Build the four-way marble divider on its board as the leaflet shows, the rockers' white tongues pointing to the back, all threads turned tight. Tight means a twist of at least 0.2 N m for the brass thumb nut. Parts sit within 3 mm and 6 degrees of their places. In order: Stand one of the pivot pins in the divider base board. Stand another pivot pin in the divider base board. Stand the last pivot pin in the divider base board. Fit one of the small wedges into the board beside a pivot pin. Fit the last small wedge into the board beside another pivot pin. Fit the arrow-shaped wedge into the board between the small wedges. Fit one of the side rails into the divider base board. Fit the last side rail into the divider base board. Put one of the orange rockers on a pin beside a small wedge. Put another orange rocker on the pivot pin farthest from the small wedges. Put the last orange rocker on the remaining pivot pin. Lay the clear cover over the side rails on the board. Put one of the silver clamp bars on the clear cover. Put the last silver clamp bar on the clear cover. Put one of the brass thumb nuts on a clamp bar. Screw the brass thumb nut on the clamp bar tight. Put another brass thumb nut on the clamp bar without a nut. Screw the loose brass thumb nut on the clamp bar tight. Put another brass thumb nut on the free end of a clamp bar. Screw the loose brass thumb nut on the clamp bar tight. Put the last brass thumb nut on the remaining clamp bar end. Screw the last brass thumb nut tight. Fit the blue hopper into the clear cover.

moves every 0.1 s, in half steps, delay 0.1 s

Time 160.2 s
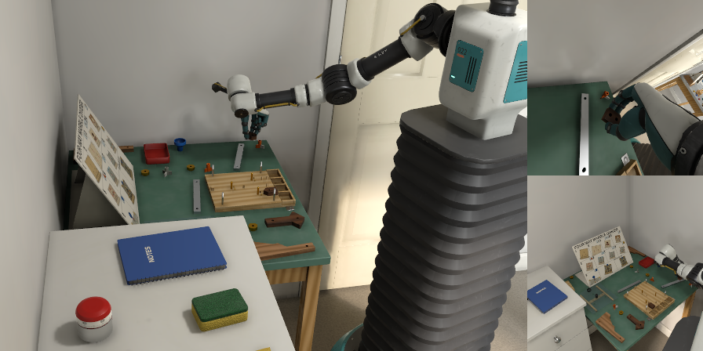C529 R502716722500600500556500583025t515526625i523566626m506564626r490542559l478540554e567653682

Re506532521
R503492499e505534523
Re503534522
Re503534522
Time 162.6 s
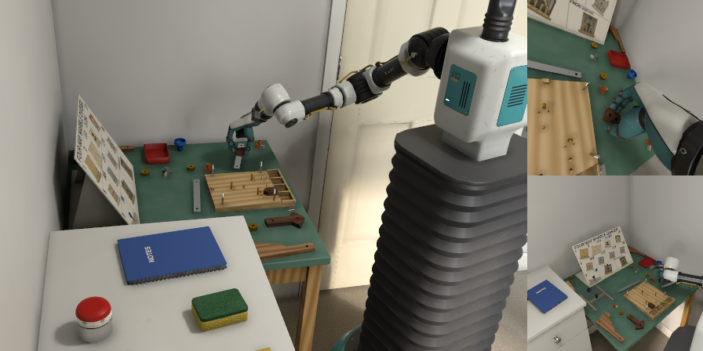C529 R494716688501600500406501533025t515526625i523566626m506564626r490542559l478540554e592665711

R483498442497412501500
R485498443499414502500
R496496446497416501500
R510496451498416499500
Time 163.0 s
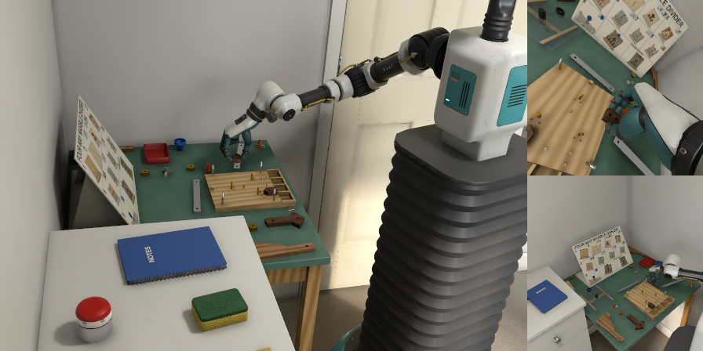C529 R491716677500600500404500473025t515526625i523566626m506564626r490542559l478540554e589660713

R526496466498414499500
R543496485498414499500
R554494501498414499500
R556494510498416499500
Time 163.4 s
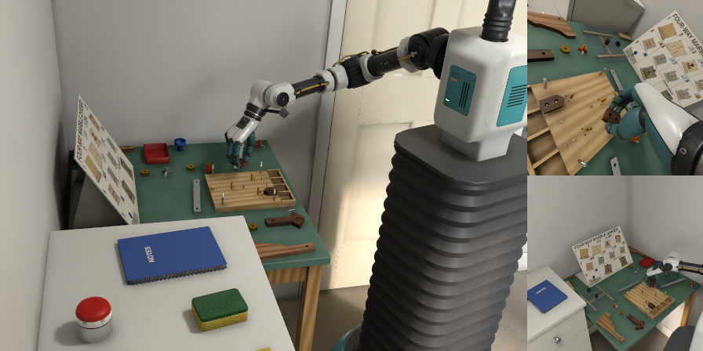C529 R497716671500600501435501424025t515526625i523566626m506564626r490542559l478540554e586654716

R556496514498414499500
R556498514499412497500
R559500513499412497500
R555510512499420497500
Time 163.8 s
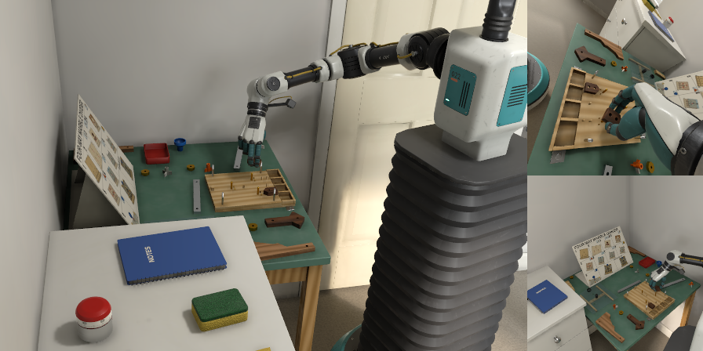C529 R508716674500600501490501401025t515526625i523566626m506564626r490542559l478540554e582647718

R545522510499434497500
R528538505499462497500
R515542501
R504528499
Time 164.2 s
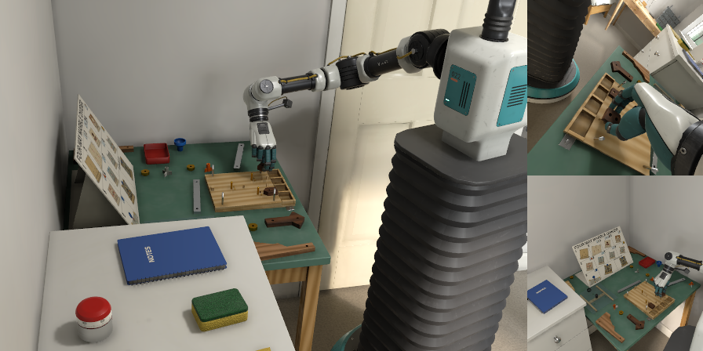C529 R515722675500600499527499404025t515526625i523566626m506564626r490542559l478540554e581655713

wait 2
R503496499
hold
R503502499500498500500
R500508500500494500500
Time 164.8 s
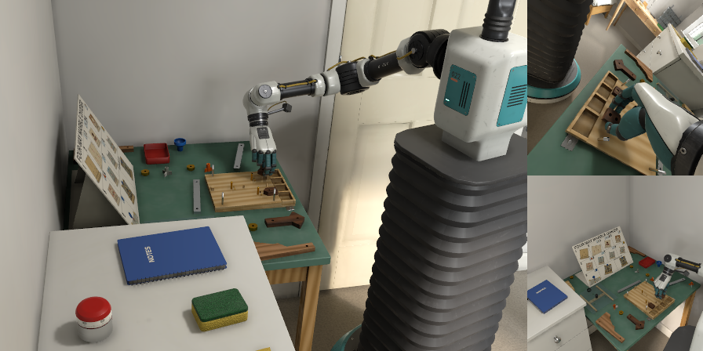C529 R515725676500600500527499404025t515526625i523566626m506564626r490542559l478540554e581658710

R500510500
R501508498
R503506499
R503504499499500502500
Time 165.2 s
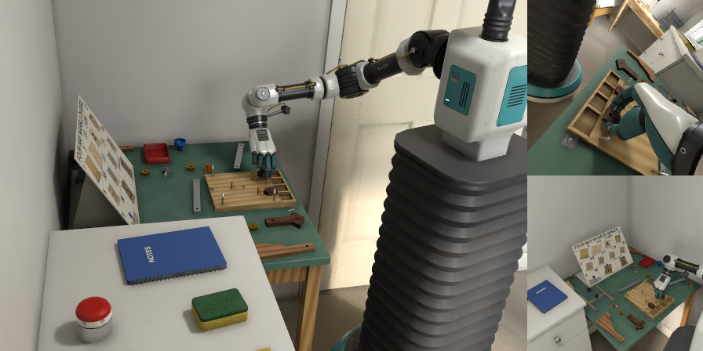C529 R515727676501600499530499405025t515526625i523566626m506564626r490542559l478540554e581660708

R503504499
R503506499
R501508498
R501508498
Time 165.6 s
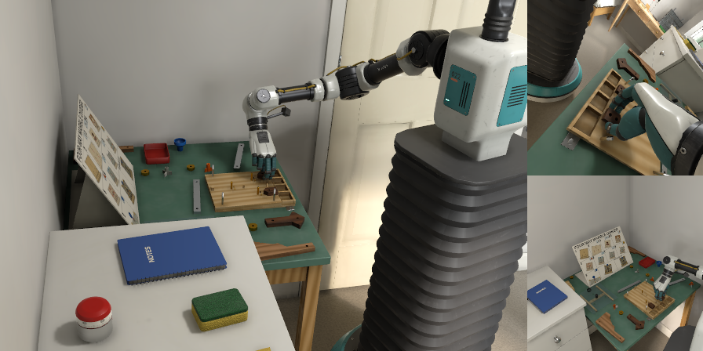C529 R515729676500600499530499405025t515526625i523566626m506564626r490542559l478540554e581661708

hold
R503500499
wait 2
Rt500504499m500497499
R502494501t500501500i500499500m500499500
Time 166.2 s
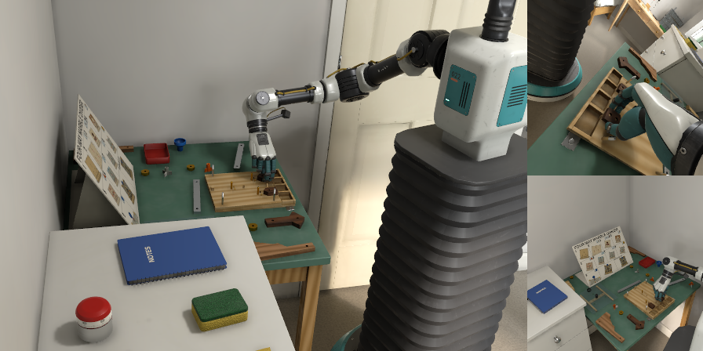C529 R515730676500600499530499405024t515526625i523566626m506564626r490542559l478540554e581662707

Rt500498500i500502500m500502500
Rt500496500i500504500m500504500
Rt500494500i500506500m500507500r500500501l500500501
Ri500504500m500505500r500500502l500500502
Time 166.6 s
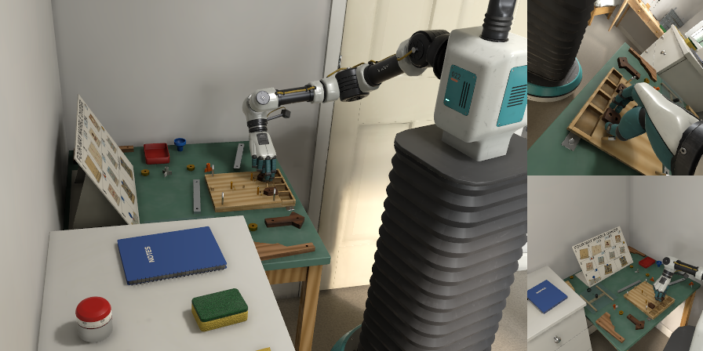C529 R515730676500600499530499405028t515525625i523569626m506568626r490542559l478540554e581662707

Rt500494500i500501500l500500503
Rm500500499r500500502l500500503
R500480500t500489499i500504500m500505499r500500502
R499448502t500487499r500500502l500500502
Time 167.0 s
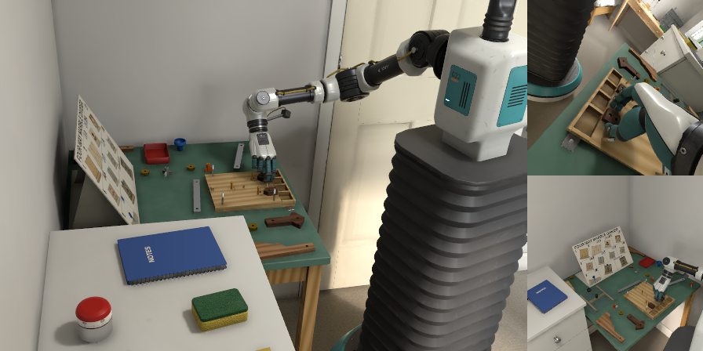C529 R515730675500600499530499405033t515524625i523572626m506572626r490542562l478540557e581662707

R504426482501500498500t499487499r500500502
R514426446501500496500t499489499r500500502
R527448406500502494500t499500500
R530472383502504494500t500505501r500499501l501499501
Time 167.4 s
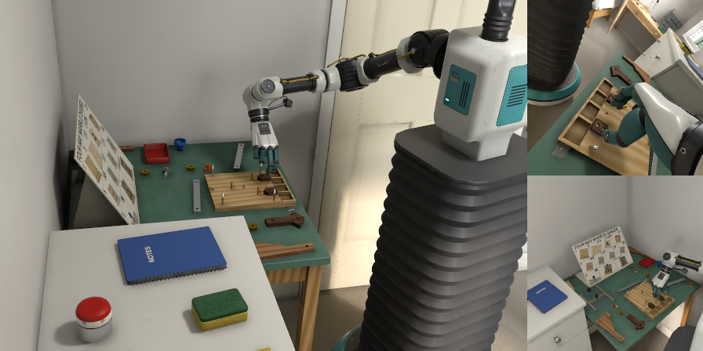C529 R517718669501600500530499404051t515510623i523576626m506577625r490541564l478540558e581656712

R533490374502504494500t500507501r500499501
R531496371502504492500
R530496375502504492500r500499501
R530498375502504494500
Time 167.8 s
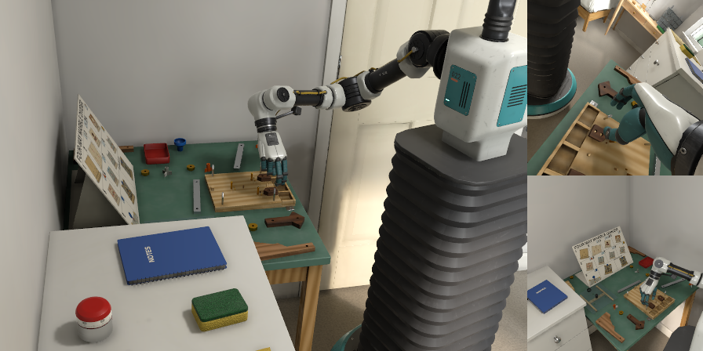C529 R523716645506600501527500404044t515517624i523576626m506577625r490541565l479539559e582668702

R530504382502502494500
R525516399502502494500
R517530430
R509542465
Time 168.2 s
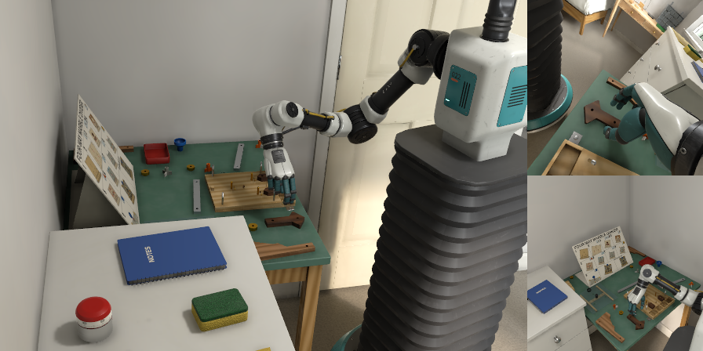C529 R528718623510599502525500403044t515517624i523576626m506577625r490540566l479539559e585683679

R504536493
R502520501
hold
hold
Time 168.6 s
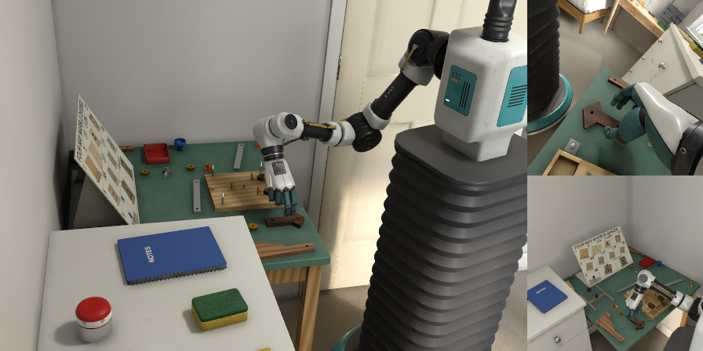C529 R529725621510599502525500403044t515517624i523576626m506577625r490540566l479539559e587687672

R503496499
R503500499
R501520498
R501544498
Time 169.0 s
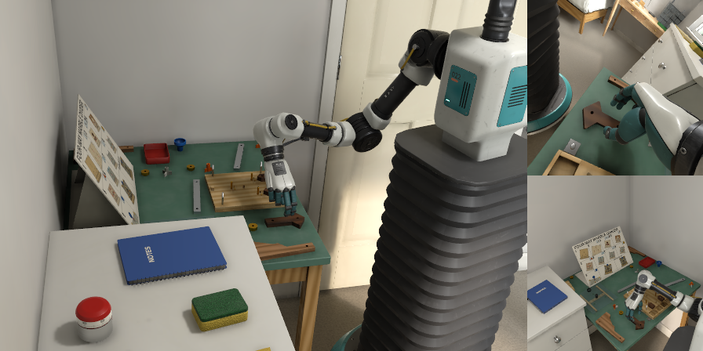C529 R529725621510599503525500403044t515517624i523576626m506577625r490540566l479539559e587687672

R501550498
R503540499502502501500
R503520499
R503506499
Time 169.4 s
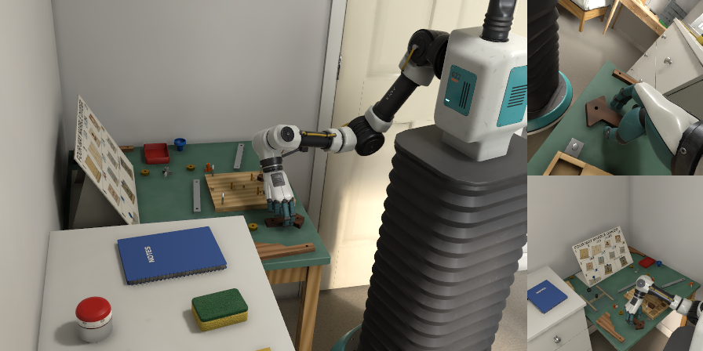C529 R529734620510599503524500403044t515517624i523576626m506577625r490540566l479539559e589688669

hold
hold
Rt500505500i500494500m500495500
hold
Ri500494500m500495500
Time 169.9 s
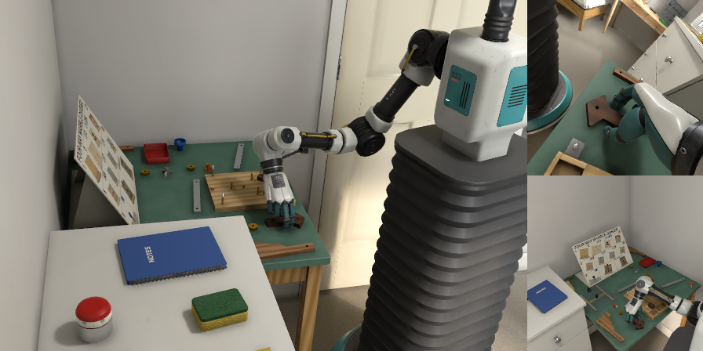C529 R529735621510599503524500403039t515520624i523573626m506574625r490540566l479539559e589689668

Rt500504500i500494500m501495500
Rt500504500i500494500m501495500
Rt500504500i500494499m500495500
Rt500504500i500493499m500495500
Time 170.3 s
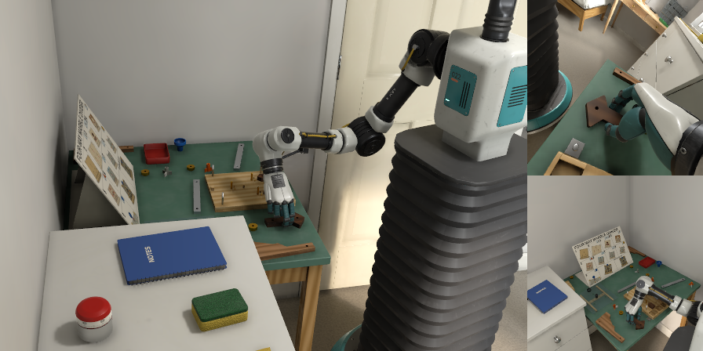C529 R529735620510599503524500403028t515524624i523566626m507568625r490540566l479539559e589689668

Rt500499500i500498500m500495500
Rm500495500
Rt500505499i500498499m500499499
Rt501512498i500496499m500499499r500501498l500500498
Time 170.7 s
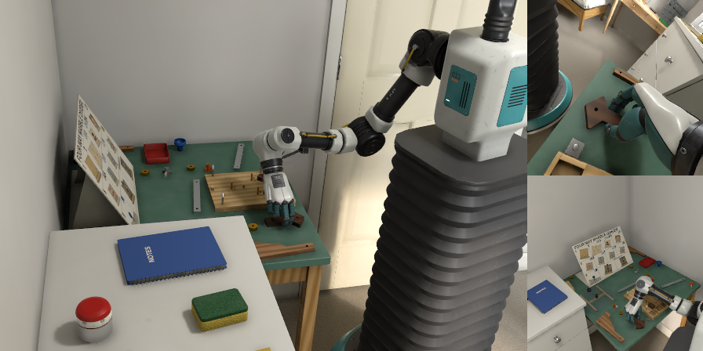C529 R529735620510599503524500403026t515522625i524564626m507563626r490540566l479539559e589689668

Rt501513498r500500497l501500497
Rt501511498i499495499m499496499r500500497
Rt501509498i499494498m499495498r500500497l501501497
Rr500500497
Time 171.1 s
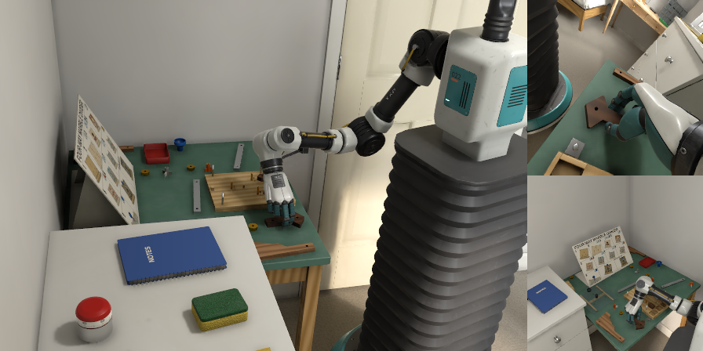C529 R529735621510599503524500403024t515526624i524564626m506565626r490540563l479539557e589689668

Rr500500497l500500498
Rm500496499r500500497l500500498
hold
R500478500r500501497l500501498
R501444498
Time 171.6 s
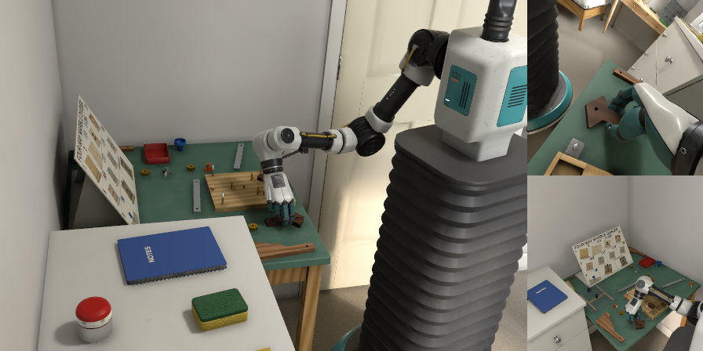C529 R529735620510599503524500403024t515525624i524564625m506565625r491540559l479540553e589689668

R498418506500510500500
R496412513500528500500t501510498r499501499l500501499
R492430525500552500500
R486452531500574500500
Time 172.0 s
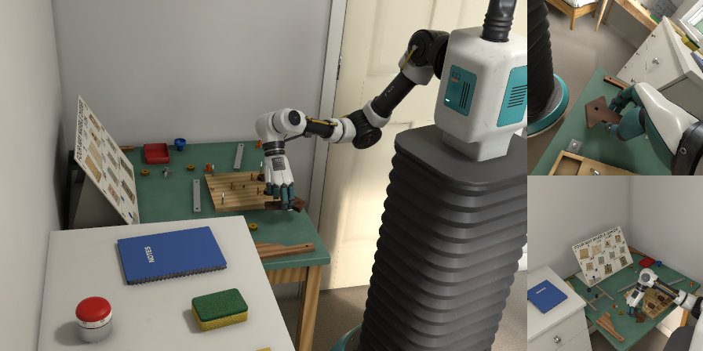C529 R528720622510599502512501401024t515525624i524564625m506565625r490541557l478541552e588686675

R484476537498586499500r500501499
R483490541498588499500
R482496543500590500500
R483498541500590500500
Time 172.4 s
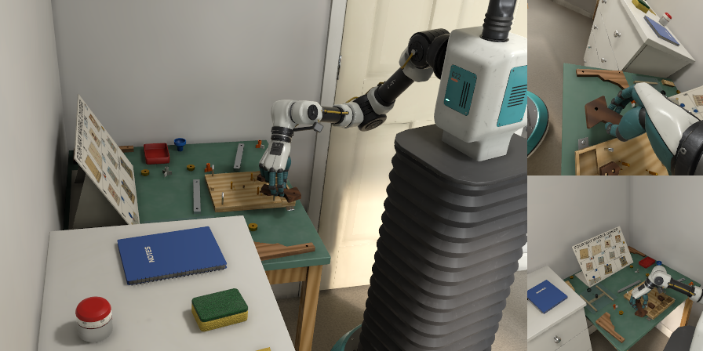C529 R524716630510599495456500410024t515525624i524564625m506565625r490542556l478542551e594680694

R481498540500592500500
R481498540502592501500
R480498542502590501500
R480500542502590501500
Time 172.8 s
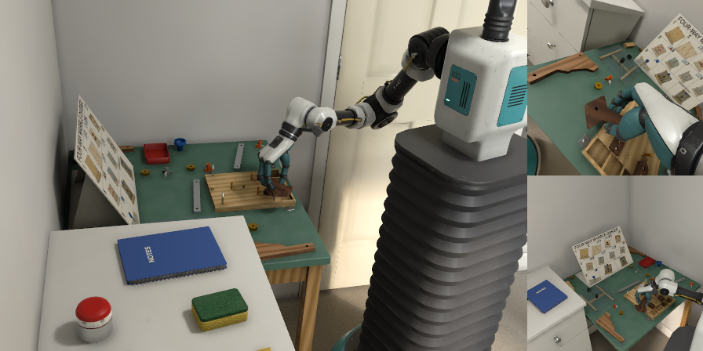C529 R520715638506599490412501453024t515525624i524564625m506565625r490542556l478542551e603680699

R480500542502592501500
R481500540502592501500
R481500540503592499500
R483500541503590499500
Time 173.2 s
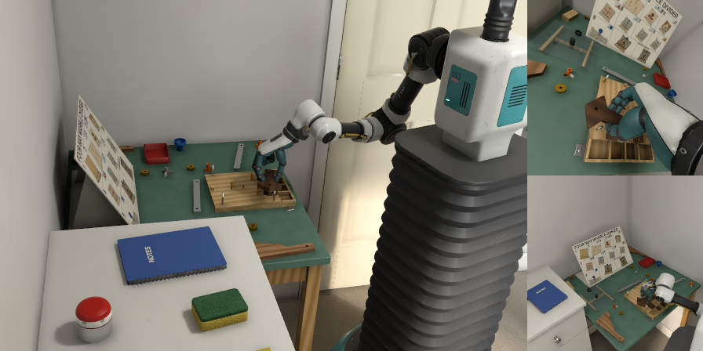C529 R516715647499599488401500513024t515525624i524564625m506565625r490542556l478542551e609687688

R483500541503590499500
R481500540503592499500
R481500538503592499500
R481502538503592499500
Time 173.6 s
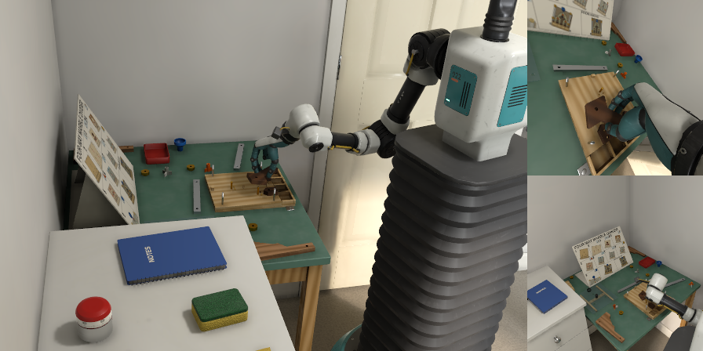C529 R512715655492599491427501568024t515525624i524564625m506565625r490542556l478542551e606692674

R484508537503584499500
R485518533501574498500
R490530524501554498500
R496540511
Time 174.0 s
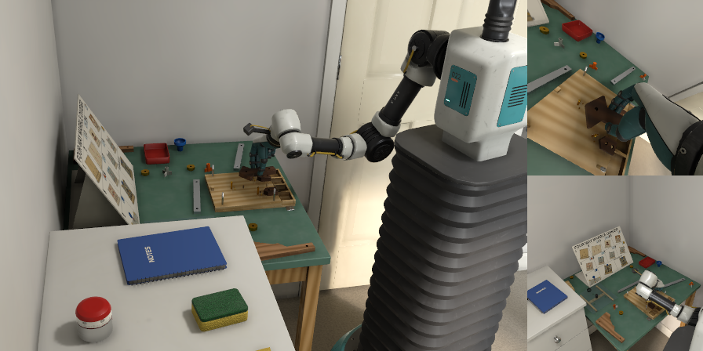C529 R508718663489599496473501596024t515525624i524564625m506565625r490542556l478542551e595692665

R501538503501508498500
R503520499
hold
hold
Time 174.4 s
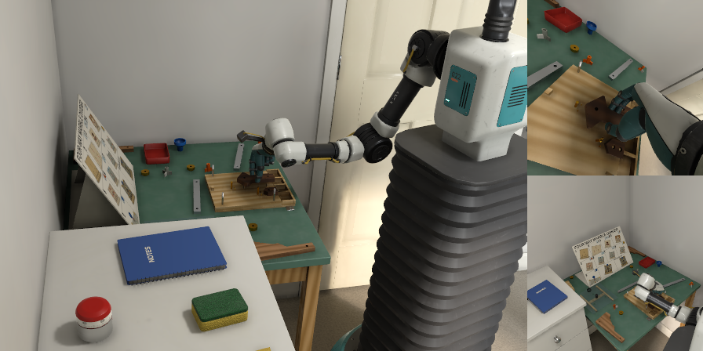C529 R507725664490599497480501598024t515525624i524564625m506565625r490542556l478542551e594691663

hold
R503504499502500501500
R501510496504500501500
R503512497
R501508496
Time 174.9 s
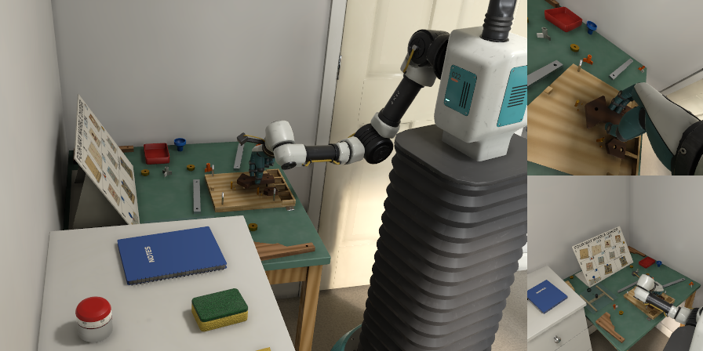C529 R507726664489599498480499598024t515525624i524564625m506565625r490542556l478542551e594692662

R503506499
R501504498
R502506501
R503506499
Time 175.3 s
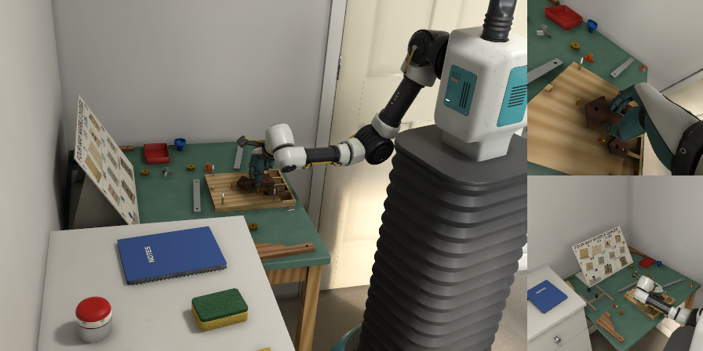C529 R507728663489599499480499598024t515525624i524564625m506565625r490542556l478542551e595692661

R503508499
R501506498
hold
hold
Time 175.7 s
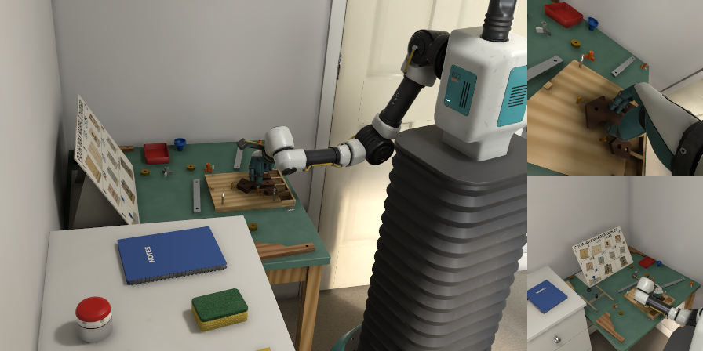C529 R507730664489599499480499598024t515525624i524564625m506565625r490542556l478542551e595692661

hold
Rt501505499i499497499m500498499
Rt500501500i500499500m500499500
Rt500498500i500502500m500502500
Rt500496500i500504500m500504500
R503496499t500496500i500504500m500505500
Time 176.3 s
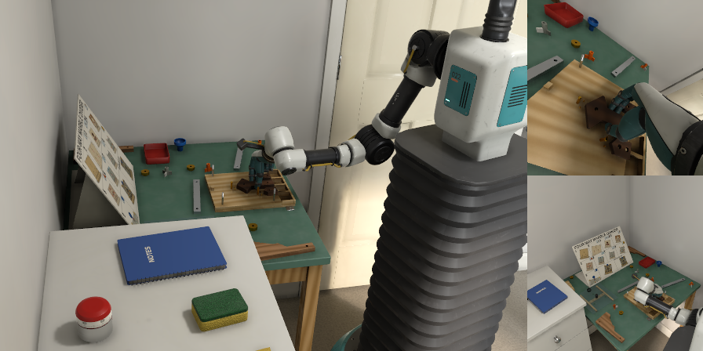C529 R507730664489599498480499598026t515524625i524565626m506565626r490542556l478542551e595692661

Ri500504500m500504500r500500501
Rt500501500i500503500r500498503l500498504
R503478499t500492500i500512500m500511500r500498506l500499503
R501446498t500488500i500516500m500515500l500498506
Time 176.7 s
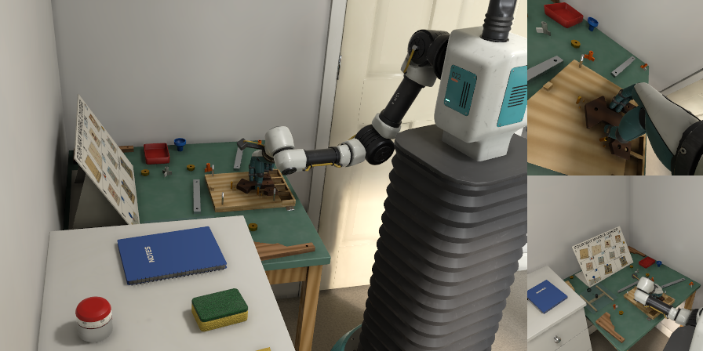C529 R507730664489599499480499598034t515521625i524569626m506570625r490542557l478541552e595692661

R502426486500486500500
R507430465500460500500r500500502l501499504
R514454446501436498500r500500502
R515476435501424498500r500500502
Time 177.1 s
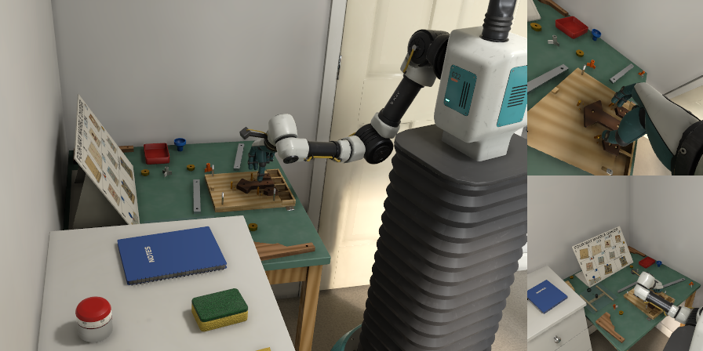C529 R508719661489599497469499595061t515509625i524585626m506585626r490540563l478539558e595692662

R513490433501420498500r500500502l500500501
R512496430501416498500r500500502
R512498430503416499500
R514498431503418499500
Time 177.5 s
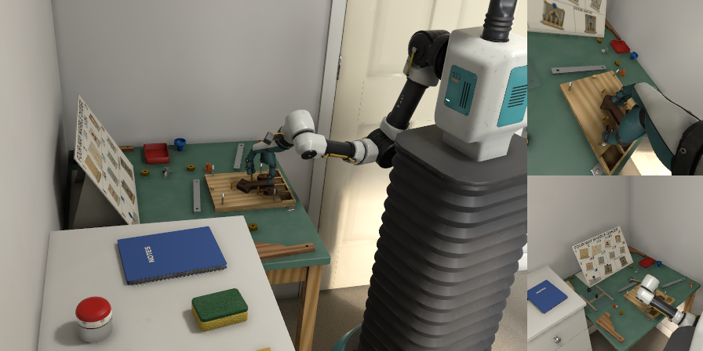C529 R510716648494600493424500565062t515508625i524585626m506585625r490540565l479539560e604694661

R514498431503418499500
R512498430503416499500
R513498428500416500500
R513498428500418500500
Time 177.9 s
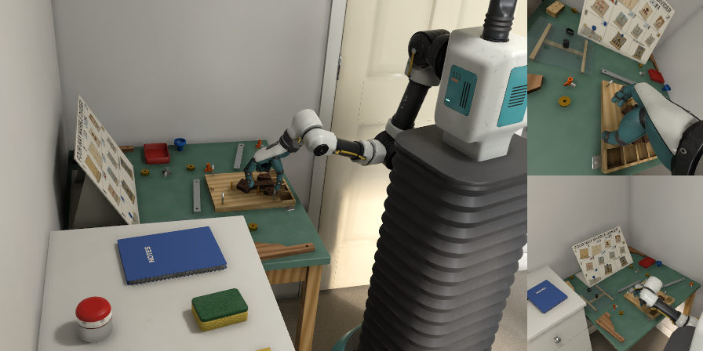C529 R513716634499600494401500514062t515508625i524585626m506585625r490540566l479539560e608695661

R515498429502418501500
R513498428502416501500
R513496428502416501500
R512496430500418500500
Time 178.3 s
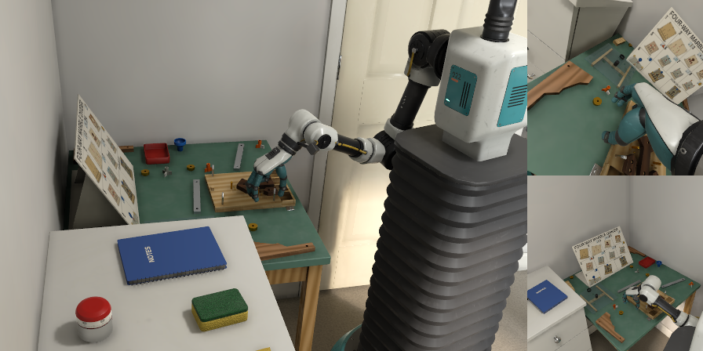C529 R516716620502600496409500458062t515508625i524585626m506585625r490540566l479539560e606695660

R513498428500416500500
R515498429500416500500
R515498429502416501500
R515496429499416502500
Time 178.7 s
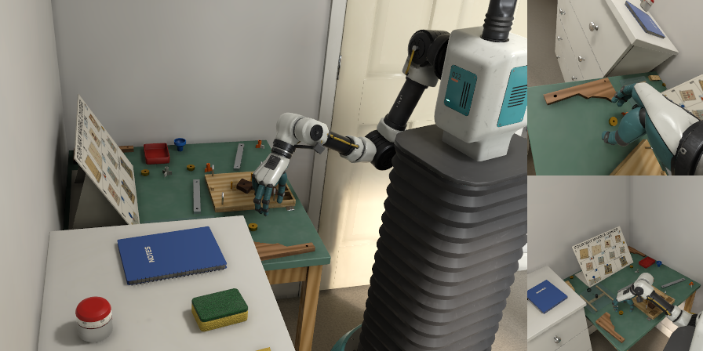C529 R518716607502600499446500416062t515508625i524585626m506585625r490540566l479539560e598693655

R514498431499416502500
R514498431499416502500
R515504435499424502500
R513514441499434502500
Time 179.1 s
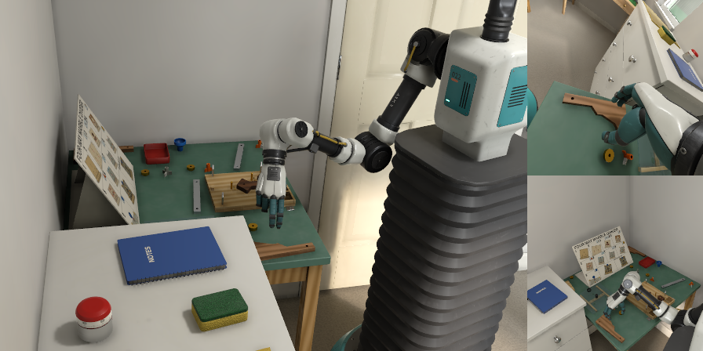C529 R520716593501600500500500400062t515508625i524585626m506585625r490540566l479539560e588689643

R512530458499454502500
R507540479500476500500
R504538495
hold
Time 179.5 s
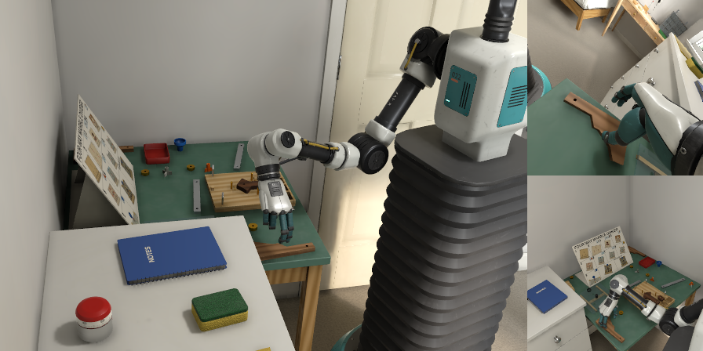C529 R522722584501600500534500406062t515508625i524585626m506585625r490540566l479539560e584685633

R502502501
hold
hold
R503522499499502502500
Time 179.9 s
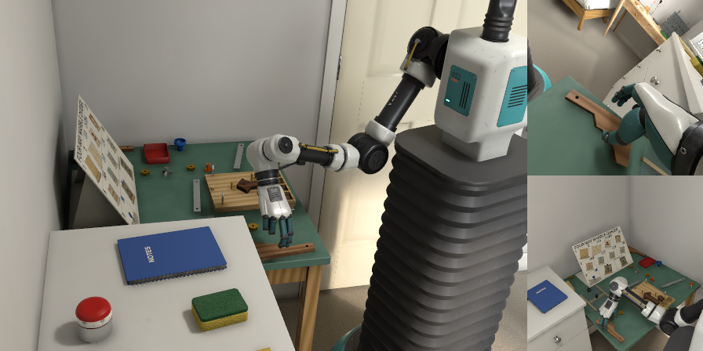C529 R522725585501600500534500406062t515508625i524585626m506585625r490540566l479539560e584685633

R501546498
R503554499
R503540499
R503520499
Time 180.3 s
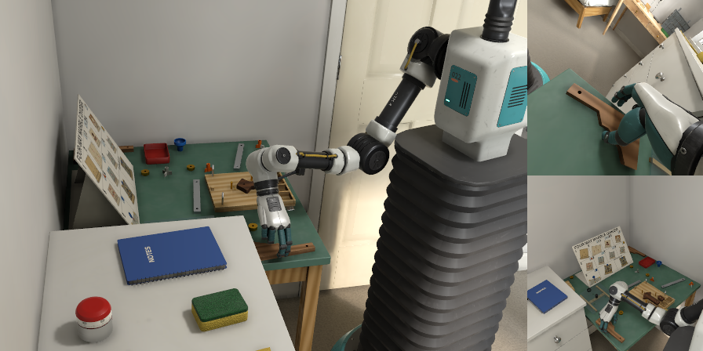C529 R522733584500600500533500406062t515508625i524585626m506585625r490540566l479539560e584685633

hold
R502498501
hold
hold
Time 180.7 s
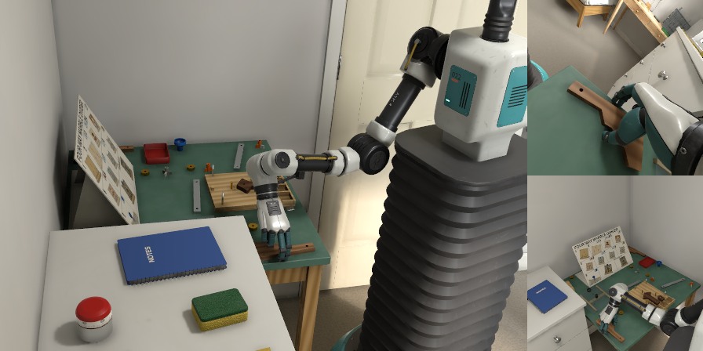C529 R522735584500600500533500406062t515508625i524585626m506585625r490540566l479539560e584686633

R503496499
Rt500504500i500495500m500495500
R503496499
Rt500504500i500495500m500495500
Rt500504500i500495500m500495500
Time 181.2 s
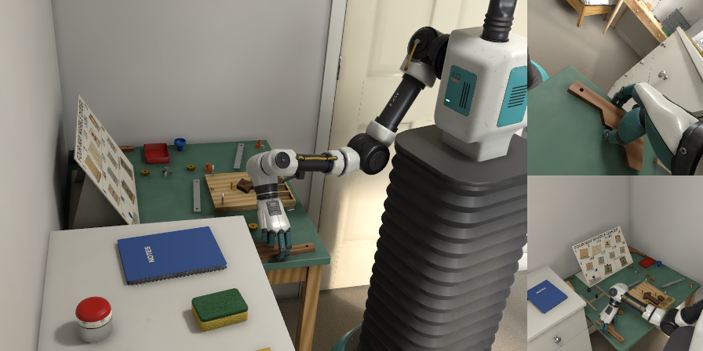C529 R522735584500600500533500406054t515512625i524581626m506581626r490540566l479539560e585686633

Rt500504500i500495500m500495500
Rt500504500i500495500m500495500
Rt500504500i500495500m500495500
Rt500504500i500494500m500494500
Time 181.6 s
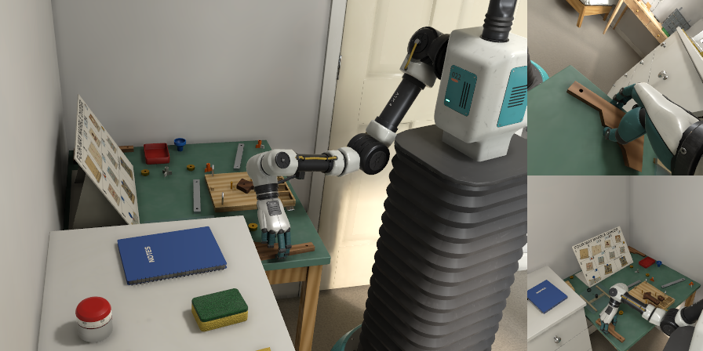C529 R522735584500600500533500406045t515516625i524575626m506575626r490540566l479539560e585686633

Rt500501500i500499500m500499500
Rt501510498i499497499m500497498r500500499l500500499
Rt501518496i499494498m500494497r500500497l501500497
Rt502522496i499490498m500490497
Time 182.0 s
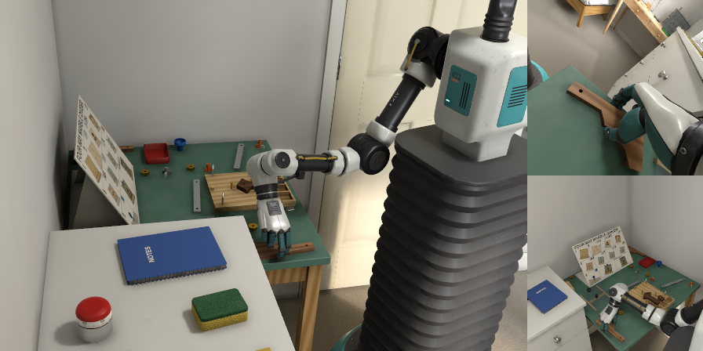C529 R522735584500600500533500406042t515517624i524574625m506574625r490540565l478539559e585686633

Rt501519496r500500497l501501497
Rt501520496i499489498m499489497r500500497l501501497
hold
Rr500500497l500500498
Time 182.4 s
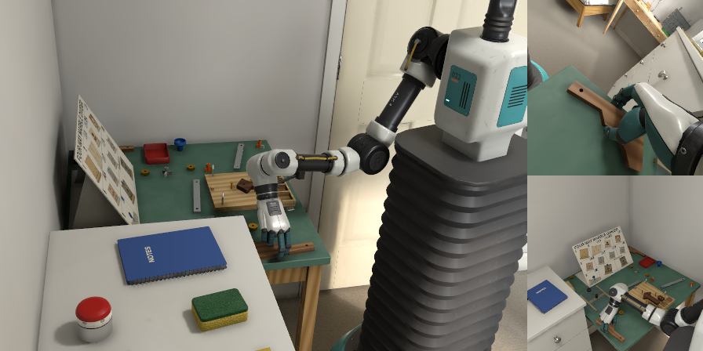C529 R522735584500600500533500406041t515518624i524574625m506574625r490540561l479540555e585686633

hold
Rr500501497l500500498
R503478499
R503444499
R496414511r499501499l500501499
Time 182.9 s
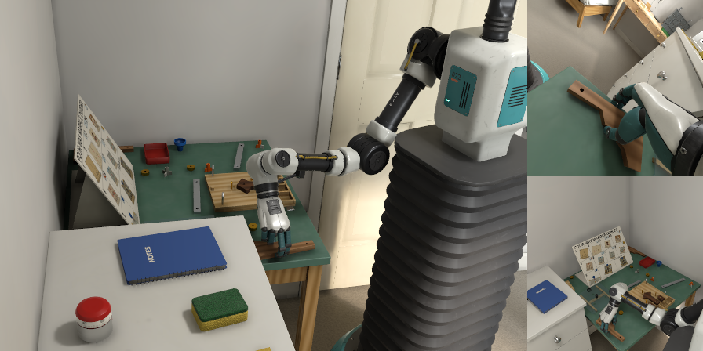C529 R522733584500600500533500406041t515518624i524574625m506574625r490541558l479540553e585686633

R489402534502502501500
R476418566500504500500
R467454596500506500500r500501499l500501499
R459486619500508500500
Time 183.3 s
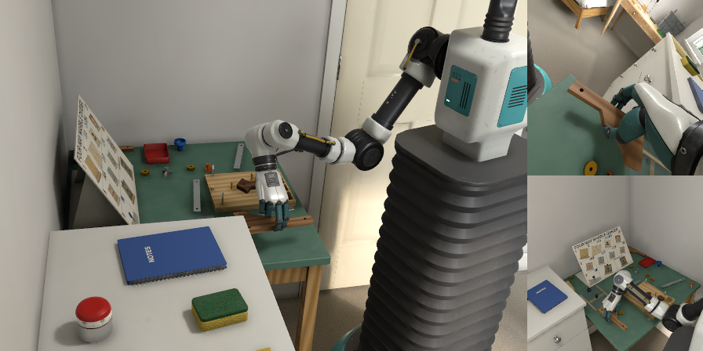C529 R519716593499600500532500405041t515518624i524574625m506574625r490541557l478541552e581685639

R457498625501508498500
R455496624500506500500
R456496622500506500500
R460496617500506500500
